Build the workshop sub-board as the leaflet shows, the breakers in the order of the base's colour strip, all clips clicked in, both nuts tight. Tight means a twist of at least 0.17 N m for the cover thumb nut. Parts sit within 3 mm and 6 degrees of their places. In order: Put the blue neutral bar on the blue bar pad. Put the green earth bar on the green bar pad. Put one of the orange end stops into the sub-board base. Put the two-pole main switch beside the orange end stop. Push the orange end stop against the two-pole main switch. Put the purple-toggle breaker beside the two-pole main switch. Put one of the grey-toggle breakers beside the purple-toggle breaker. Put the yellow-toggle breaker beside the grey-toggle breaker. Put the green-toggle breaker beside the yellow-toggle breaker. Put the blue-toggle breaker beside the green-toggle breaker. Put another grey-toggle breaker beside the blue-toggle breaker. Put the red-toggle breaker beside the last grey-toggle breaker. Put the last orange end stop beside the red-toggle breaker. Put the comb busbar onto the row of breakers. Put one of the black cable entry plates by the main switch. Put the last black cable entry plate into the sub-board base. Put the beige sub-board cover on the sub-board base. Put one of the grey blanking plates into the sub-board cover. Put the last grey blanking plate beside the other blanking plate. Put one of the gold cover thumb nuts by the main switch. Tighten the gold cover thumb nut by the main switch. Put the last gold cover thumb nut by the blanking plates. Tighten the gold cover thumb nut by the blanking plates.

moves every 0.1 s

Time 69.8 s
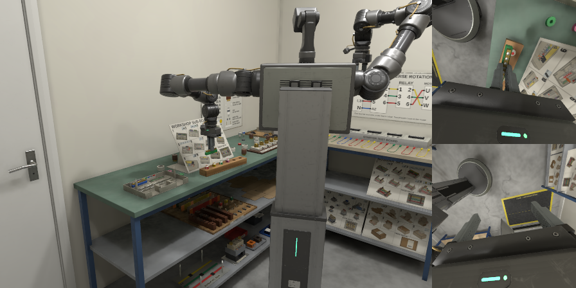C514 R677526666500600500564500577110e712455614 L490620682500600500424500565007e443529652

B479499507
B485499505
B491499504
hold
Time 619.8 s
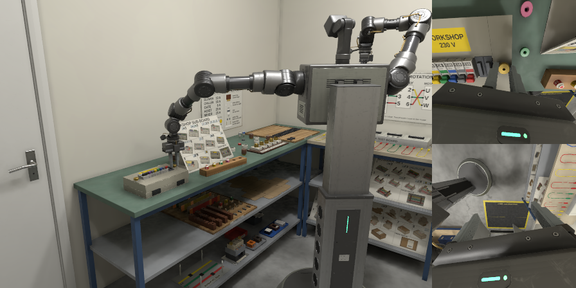C514 R710526734500600500543500590110e756456690 L442637668500600500588500547023e485527644

L500500499500559500500
L500500499500559500500
L500500499500559500500
L500500499500560500500
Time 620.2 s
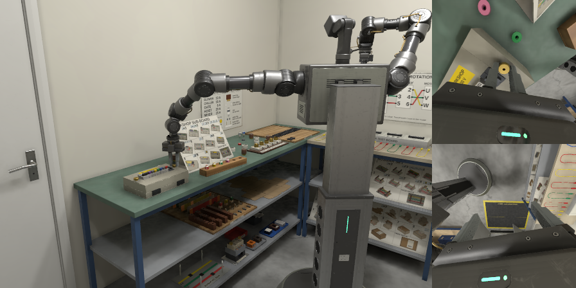C514 R710526734500600500543500590110e756456690 L442637668500600500595500470023e485526644

L500500499500555500500
L500500499500545500500
L500500499500529500500
L500500499500514500500
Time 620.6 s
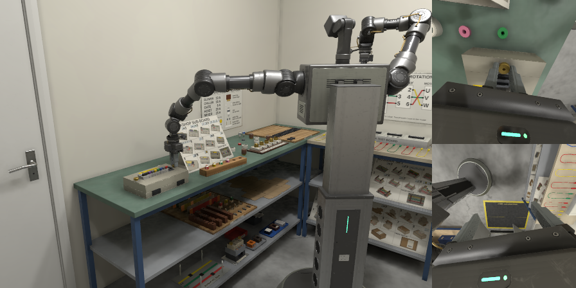C514 R710526734500600500543500590110e756456690 L442637668500600500566500425023e485526645

hold
hold
L500499499500500500510
L500499499500500500508
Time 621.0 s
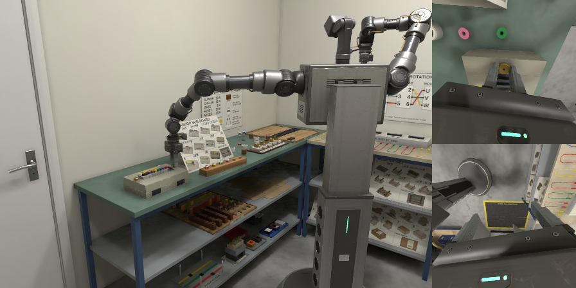C514 R710526734500600500543500590110e756456690 L442636668500600500565500424031e485526645

hold
hold
L501500501500497500500
L501501501500487500500
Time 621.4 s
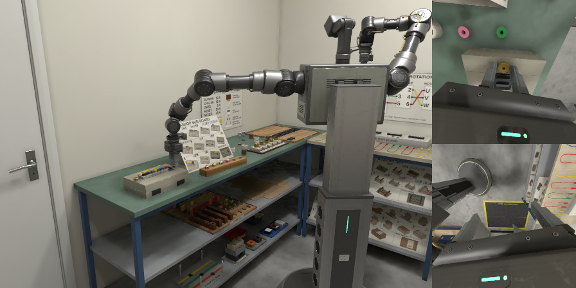C514 R710526733500600500543500590110e756456690 L442636668500600500567500425031e485525644

L501501501500474500500
L500500500500459500500
L500499500500448500500
L500500499500442500500
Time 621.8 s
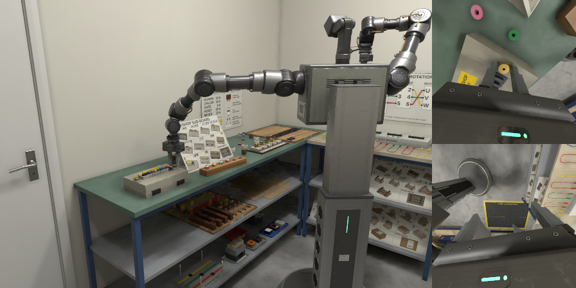C514 R710526733500600500543500590110e756456690 L442637668500600500597500474031e485526644

L500500499500441500500
L500500500500441500500
L500500500500441500500
L500500500500440500500
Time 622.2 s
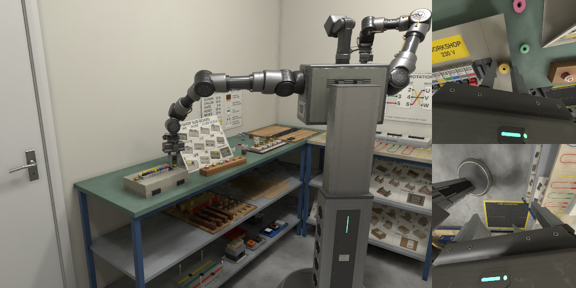C514 R710526733500600500543500590110e756456690 L442637668500600500586500552031e485526644

L500499500500440500500
L500499500500441500500
L500500500500441500500
L500500500500441500500
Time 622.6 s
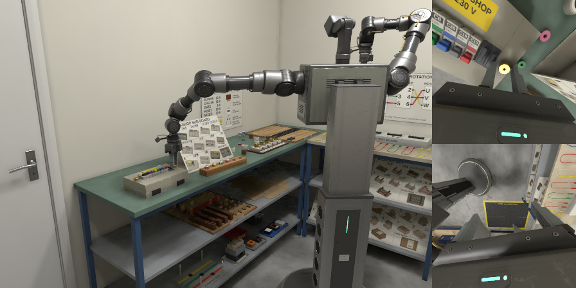C514 R710526733500600500543500590110e756456690 L442637668500600500522500598031e485526644

L500500500500441500500
L500499500500441500500
L500500499500440500500
L500500500500440500500
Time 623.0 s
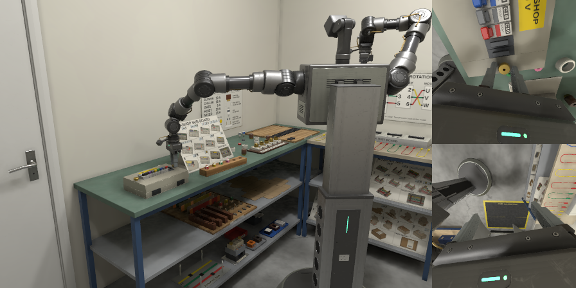C514 R710526733500600500543500590110e756456690 L442637668500600500445500583031e485527644

L501500500500441500500
Re500500500 L501500500499441500500e500504497
L500499500500441500500
L500499501500440500500
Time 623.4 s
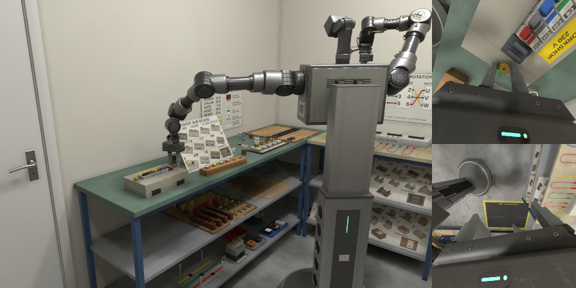C514 R710526733500600500543500590110e756456690 L442637668500600500402500518031e485528643

L500500499500441500500
L500500500500441500500
L500500500500441500500
L500500500500441500500
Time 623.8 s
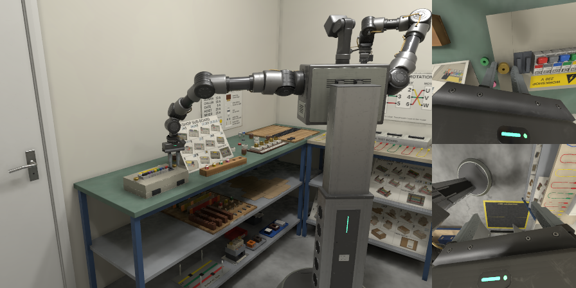C514 R710526733500600500543500590110e756456690 L442637668500600500419500441031e485528643

L501500500500440500500
L501500499500440500500
L500499500500442500500
L500499500500451500500
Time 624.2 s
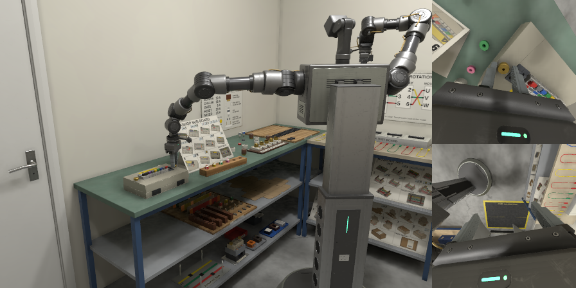C514 R710526733500600500543500590110e756456690 L442636668500600500485500401031e485528643

L500500500500462500469
L500500500500479500500
L500500500500492500500
hold
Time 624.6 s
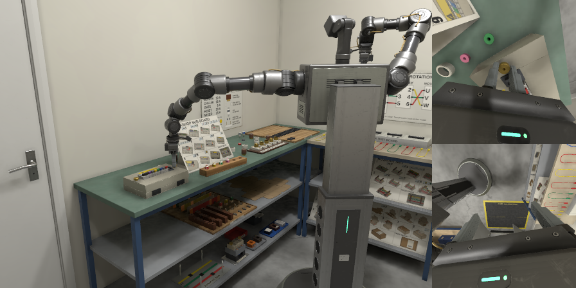C514 R710526734500600500543500590110e756456690 L442637668500600500511500401023e485528643

L501500500500502500500
L501500500500512500500
L501500500500526500500
L500500499500541500500
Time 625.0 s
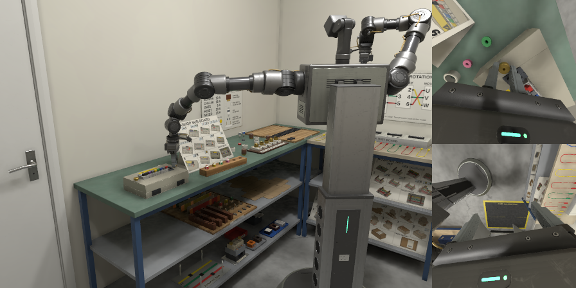C514 R709526733500600500543500590110e756456690 L442637668500600500489500401023e485528643

L500500499500552500500
L500500499500558500500
L500500499500559500500
L500500499500559500500
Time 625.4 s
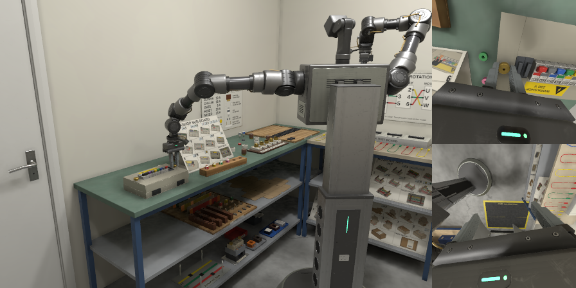C514 R710526734500600500543500590110e756456690 L442637668500600500422500437023e485528643

L500500499500559500500
L500500499500560500500e500501500
L500500499500560500500
L500500499500559500500
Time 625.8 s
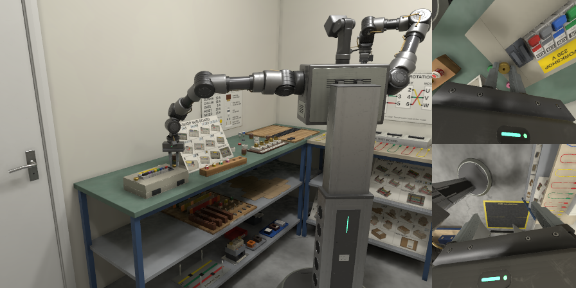C514 R710526734500600500543500590110e756456690 L442637668500600500401500513023e485527643

L500500499500559500500
L500500499500559500500
L500500499500559500500
L500500499500560500500
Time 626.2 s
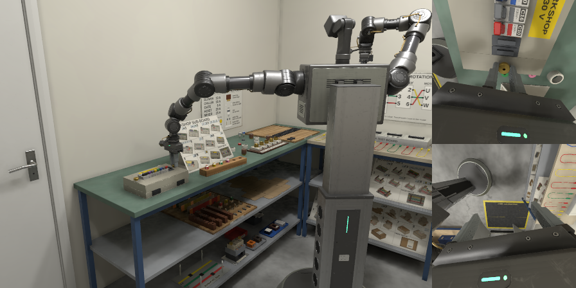C514 R710526734500600500543500590110e756456690 L442637668500600500440500580023e485527644

L500500499500560500500
L500500499500560500500
L500500499500559500500
L500500499500560500500
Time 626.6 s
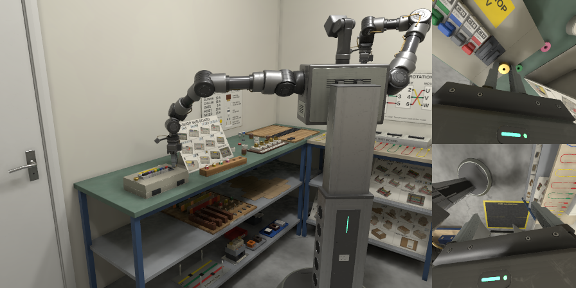C514 R710526734500600500543500590110e756456690 L442637668500600500517500599023e485526644

Re500500500 L500500499500559500500e500501498
L500500499500559500500
L500500499500560500500
L500500499500560500500
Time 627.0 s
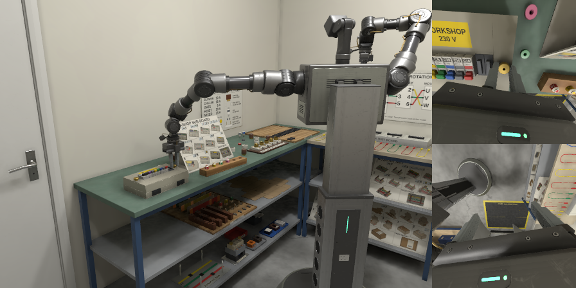C514 R710526733500600500543500590110e756456690 L442637668500600500583500556023e485527644

L500500499500559500500
L500499500500559500500
L500499500500559500500
L500499500500560500500
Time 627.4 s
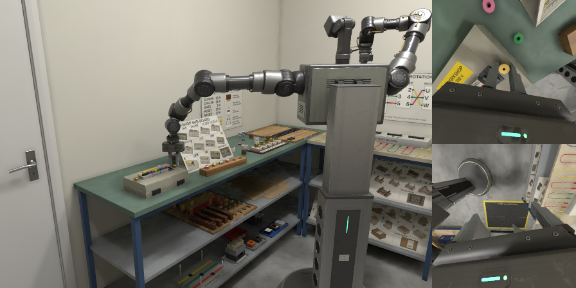C514 R709526733500600500543500590110e756456690 L442637668500600500598500479023e485526645

L500499499500557500500
L500499499500549500500
L500499499500538500500
L500499499500522500500
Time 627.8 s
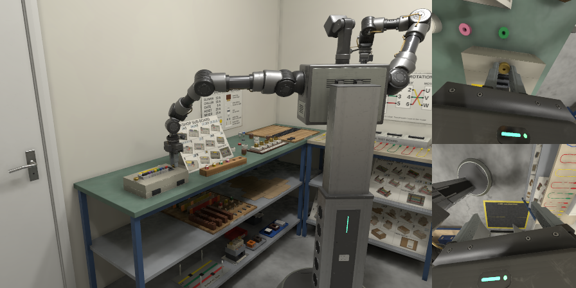C514 R710526734500600500543500590110e756456690 L442637668500600500571500429023e485526645

L501499499500509500500
hold
hold
L501499500500500500510
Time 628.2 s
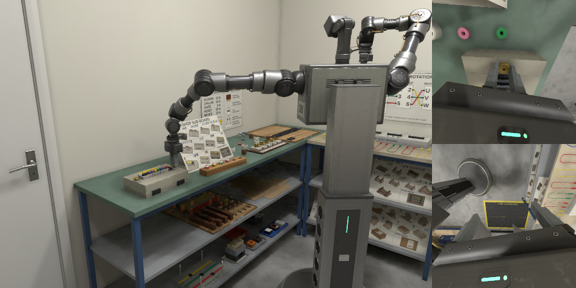C514 R709526734500600500543500590110e756456690 L442637668500600500565500424023e485525645

L501499500500500500508
hold
L500500500
L500501500500497500500
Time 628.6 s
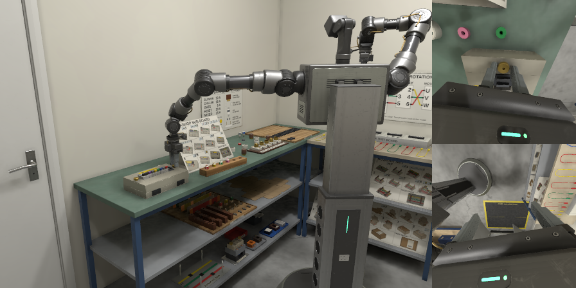C514 R710526733500600500543500590110e756456690 L442637668500600500565500424031e485525645

L500501500500487500500
L500500500500474500500
L500500500500459500500
L501500500500449500500
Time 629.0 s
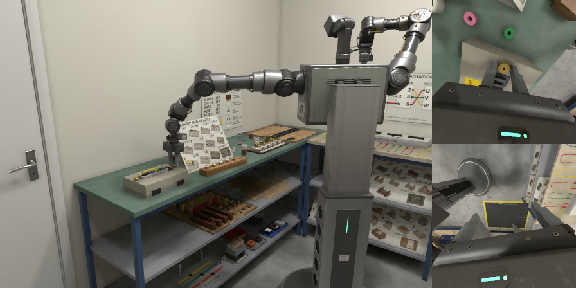C514 R710526733500600500543500590110e756456690 L442637668500600500590500455031e485526645

L501500500500443500500
L500499500500440500500
L499499500500440500500
L500500500500440500500
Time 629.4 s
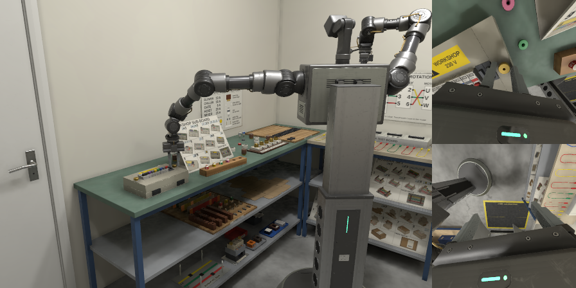C514 R710526733500600500543500590110e756456690 L442637668500600500594500533031e485526645

L500500500500441500500
L501500500500441500500e500503497
L500499500500441501500
L500500500500440500500
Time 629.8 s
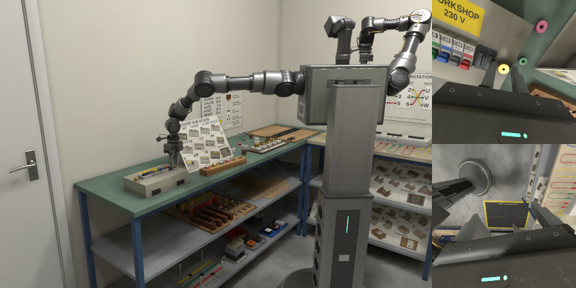C514 R710526733500600500543500590110e756456690 L442637668500600500541500591031e485527644

L500499499499441500500
L501500500500441500500
L500500500500441500500
L500500500500440500500
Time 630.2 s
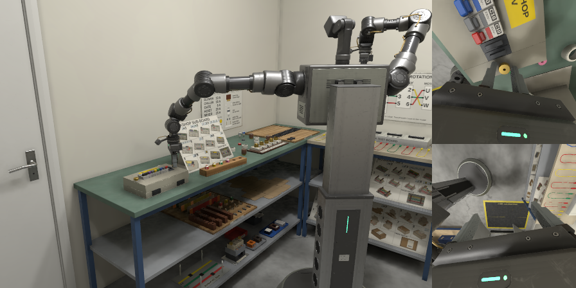C514 R710526733500600500543500590110e756456690 L442637668500600500472500596031e485527644

L500500500500441500500
L500500500500441500500
L500500500500441500500
L500499500500440500500
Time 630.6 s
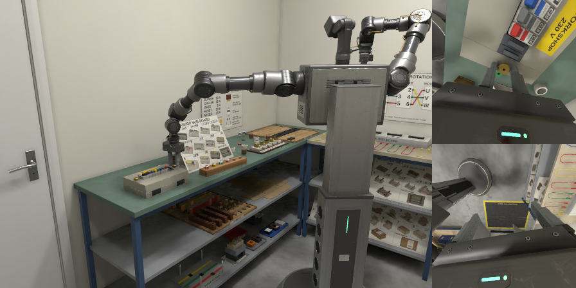C514 R710526733500600500543500590110e756456690 L442637668500600500407500537031e485527643

L500499500500441500500
L501500500500441500500
L501500500500440500500
L501500500500440500500
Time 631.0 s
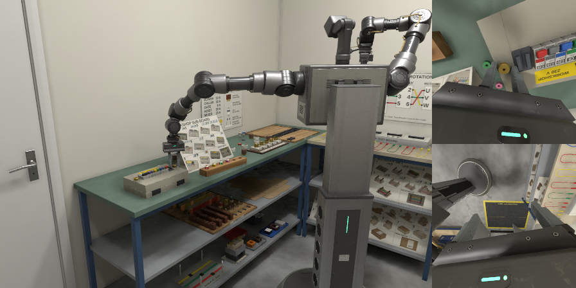C514 R710526733500600500543500590110e756456690 L442637668500600500409500458031e485527643

L500500499500441500500
L500500499500441500500
L500500500500441500500
L500499500500442500500
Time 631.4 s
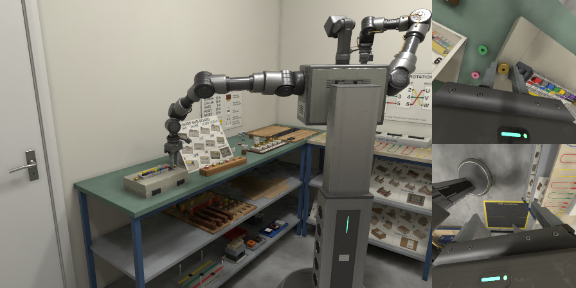C514 R710526733500600500543500590110e756456690 L442637668500600500467500406031e485528643

Re500499500 L500500501500451500500e500504498
L500499500500462500469
L500500501500478500500
hold
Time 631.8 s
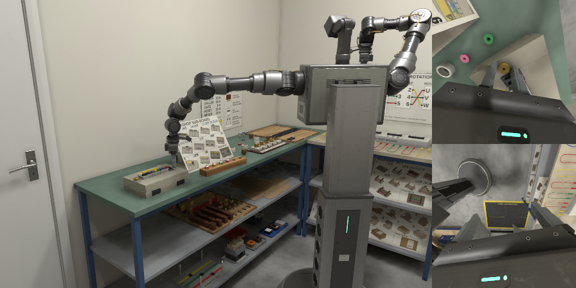C514 R710526733500600500543500590110e756456690 L442637668500600500511500401025e485529642

L501500500500499500500
hold
hold
L501500500500502500500
L501500500500513500500
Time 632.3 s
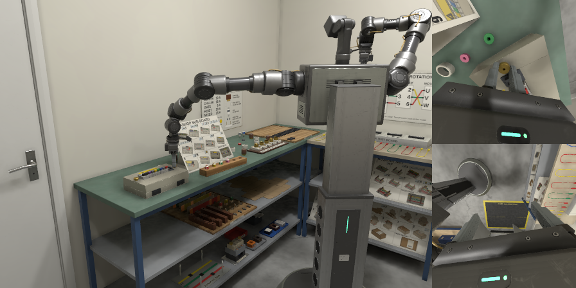C514 R709526733500600500543500590110e756456690 L442637668500600500512500401023e486529642

L501500500500526500500
L501500500500541500500
L501500499500552499500
L501500499500559499500
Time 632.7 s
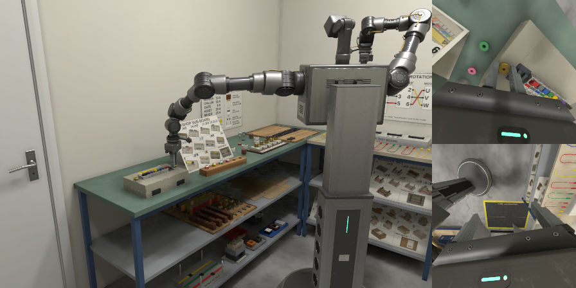C514 R709526733500600500543500590110e756456690 L442637668500600500463500407023e485528643

L501500499500560500500
L501500499500560500500
L501500499500560500500
L501500499500560500500
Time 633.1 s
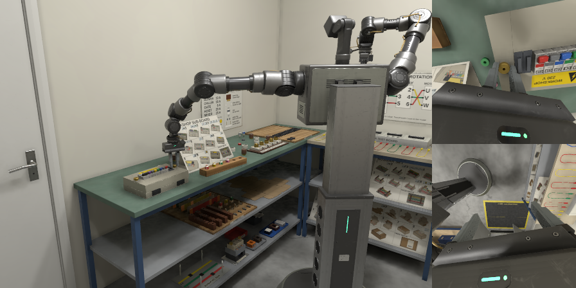C514 R710526733500600500543500590110e756456690 L442637668500600500408500462023e485528643

L500500499500561500500
L500500499499560500500
L500500499499560500500
L500500499500559500500
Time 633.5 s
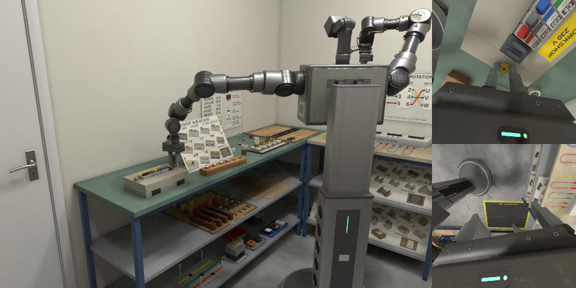C514 R710526733500600500543500590110e756456690 L442637668500600500409500541023e485527644

L500500499500559500500
L500500499500560500500
Re500499500 L500500499500560500500e500502499
Re502501503 L500500499500559500500
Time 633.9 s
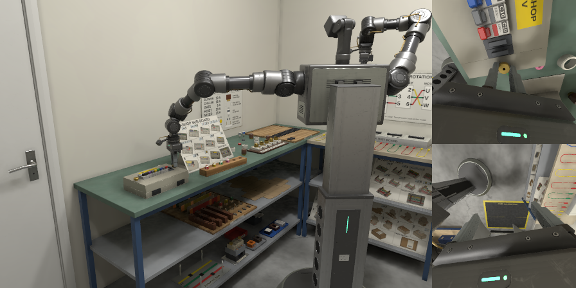C514 R710526734500600500543500590110e756456690 L442637668500600500467500594023e485527644

L500500499500559500500
L500500499500560500500
L500500499500559500500
L500500499500559500500
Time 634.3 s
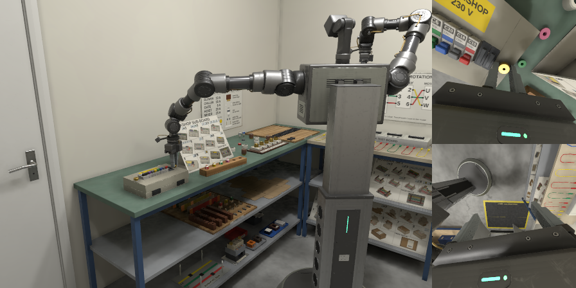C514 R710526734500600500543500590110e756456691 L442637668500600500545500589023e485527644

L500500500500560500500
L500500500500560500500
L500500500500560500500
L500500500500560500500
